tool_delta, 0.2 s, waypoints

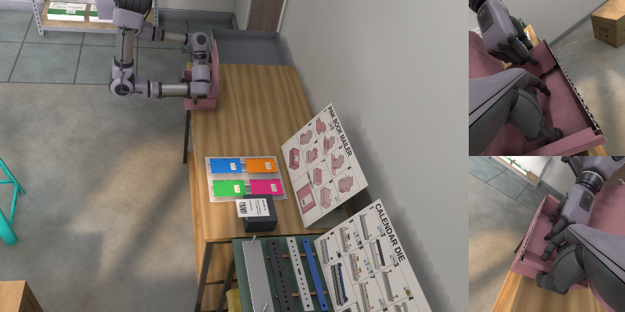R -10 1187 1414, -1 100 -10, 7 10 99, 13, tips 15 24 123, 22 62 123, 5 44 70, -11 40 61, -27 38 56. L -15 1222 1547, -1 100 0, -21 -1 98, 44, tips 15 -6 124, 24 -86 126, 5 -43 74, -11 -40 66, -27 -38 59. Base. Camera 2039, 10 73 67, 99 -14 0

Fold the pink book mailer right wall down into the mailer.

R499500505510500502487t501521495i499490497m500500497r500500498l500500498 L501501510496499499503t500500500i501493499m500500500r500500499l500500500 B500500500
